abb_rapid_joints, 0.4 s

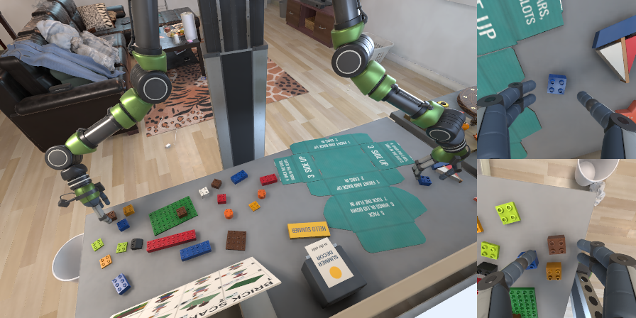R joints 70 7 66 41 -78 78, 284 -570 50, 0 0 -100, -93 -37 0, 63, tips 0 -41 146, 12 39 146, -12 39 146. L joints 46 15 55 -24 -34 -143, 420 603 48, 0 0 -100, 40 92 0, 63, tips 0 41 145, 12 -39 146, -12 -39 146. Torso joints 794. Base. Camera 797 -149 735, -68 9 -73, 20 98 -6
T_ROB_R: MoveAbsJ [70.0,7.1,66.1,41.0,-78.3,77.8], vmax, fine, tool0;
T_ROB_R: g_MoveTo 62.8;
T_ROB_R: Set_thumb [0.0,-40.5,145.5];
T_ROB_R: Set_index [11.5,39.4,146.4];
T_ROB_R: Set_middle [-11.5,39.4,146.4];
T_ROB_L: MoveAbsJ [45.5,15.3,54.8,-24.3,-34.5,-143.1], vmax, fine, tool0;
T_ROB_L: g_MoveTo 63.0;
T_ROB_L: Set_thumb [0.0,40.8,145.0];
T_ROB_L: Set_index [11.5,-39.3,146.3];
T_ROB_L: Set_middle [-11.5,-39.3,146.3];
Set_torso [793.7];
Set_base [0.0,0.0,0.0];

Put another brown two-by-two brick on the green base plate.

T_ROB_R: MoveAbsJ [69.9,7.8,63.4,41.2,-76.9,76.4], vmax, fine, tool0;
T_ROB_R: g_MoveTo 38.1;
T_ROB_R: Set_thumb [0.0,-28.5,145.5];
T_ROB_R: Set_index [11.5,27.4,146.4];
T_ROB_R: Set_middle [-11.5,27.4,146.4];
T_ROB_L: g_MoveTo 63.5;
T_ROB_L: Set_thumb [0.0,41.1,145.0];
T_ROB_L: Set_index [11.5,-39.7,146.3];
T_ROB_L: Set_middle [-11.5,-39.7,146.3];
Set_base [0.1,0.0,0.0];
